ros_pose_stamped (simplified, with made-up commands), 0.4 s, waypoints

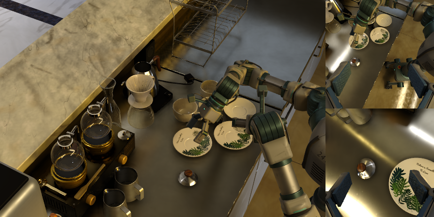R 541 -118 1019, 54 33 -77, 19 -94 -27, 96. L 391 110 1317, -5 -73 -68, -100 8 -1, 96. Base. Camera 671 1054 2286, -1 -72 -70, -100 0 2
right_pose: {position: {x: 0.5413, y: -0.1184, z: 1.0186}, orientation: {x: -0.939, y: -0.052, z: -0.299, w: 0.162}}
right_gripper: {position: 0.0960}
left_pose: {position: {x: 0.3911, y: 0.1103, z: 1.3169}, orientation: {x: 0.621, y: -0.675, z: 0.273, w: 0.290}}
left_gripper: {position: 0.0960}
base: {forward: 0.0000, left: 0.0000, turn_left: 0.000}

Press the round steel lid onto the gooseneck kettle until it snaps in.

right_pose: {position: {x: 0.5378, y: -0.0274, z: 0.9828}, orientation: {x: -0.934, y: -0.141, z: -0.325, w: 0.054}}
left_pose: {position: {x: 0.3911, y: 0.1117, z: 1.3171}, orientation: {x: 0.621, y: -0.675, z: 0.273, w: 0.290}}
